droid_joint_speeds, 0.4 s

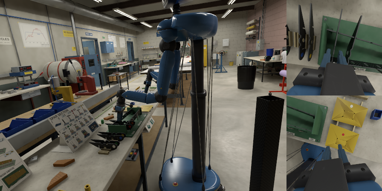R joints 31 -2 120 17 -106 -50, 423 -350 1003, 31 15 -94, 43 -90 0, 26. L joints -3 5 95 0 -89 3, 514 197 906, 21 0 -98, 0 -100 0, 26. Torso joints 796. Base. Camera -81 1411 1434, 28 -93 -25, -96 -27 -9

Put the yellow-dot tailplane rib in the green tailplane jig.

[0.00, 0.00, 0.00, 0.00, 0.00, 0.00, 0.72, 0.49, 0.09, -0.20, 0.10, 0.11, -0.49, 0.73, 0.000, 0.000, 0.000, 0.000]
